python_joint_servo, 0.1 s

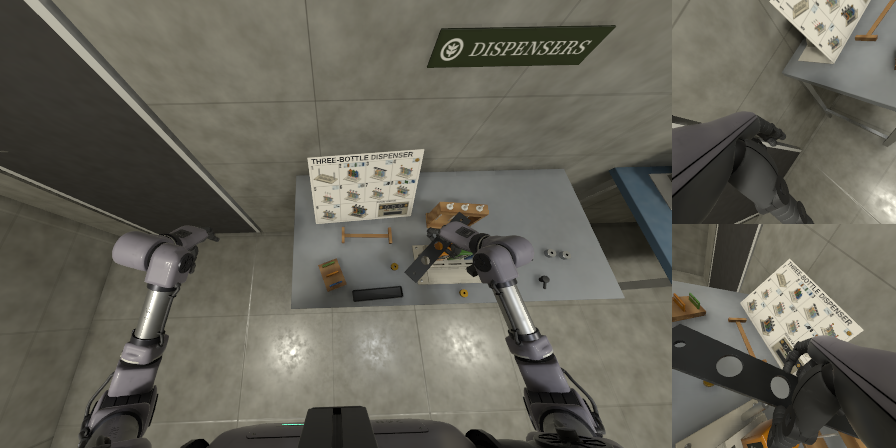R joints -11 37 115 50 -64 -20, 413 -353 191, -1 2 -100, 83 55 0, 26, tips 14 19 109, 23 75 110, 5 45 63, -12 43 56, -28 39 51. L joints -6 35 122 29 -88 -2, 394 404 240, -22 22 -95, -92 26 28, 96, tips 15 12 123, 26 -105 124, 5 -106 125, -16 -106 122, -40 -102 103. Torso joints 729. Base. Camera 216 -2 917, 36 -1 -93, -3 -100 0
right.servo_j([-0.198, 0.647, 2.010, 0.870, -1.124, -0.348])
right.gripper.move(0.026)
right.move_thumb(0.014, 0.019, 0.109)
right.move_index(0.023, 0.075, 0.110)
right.move_middle(0.005, 0.045, 0.063)
right.move_ring(-0.012, 0.043, 0.056)
right.move_little(-0.028, 0.039, 0.051)
left.servo_j([-0.113, 0.616, 2.122, 0.514, -1.542, -0.040])
left.gripper.move(0.096)
left.move_thumb(0.015, 0.012, 0.123)
left.move_index(0.026, -0.105, 0.124)
left.move_middle(0.005, -0.106, 0.125)
left.move_ring(-0.016, -0.106, 0.122)
left.move_little(-0.040, -0.102, 0.103)
torso.move(0.729)
base.move(0.000, 0.000, 0.000)

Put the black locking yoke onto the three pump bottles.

right.servo_j([-0.291, 0.779, 1.979, 0.721, -0.933, 0.040])
right.gripper.move(0.011)
right.move_thumb(0.016, 0.029, 0.106)
right.move_index(0.023, 0.064, 0.106)
right.move_ring(-0.012, 0.042, 0.056)
right.move_little(-0.027, 0.039, 0.052)
left.servo_j([-0.112, 0.615, 2.122, 0.511, -1.544, -0.042])
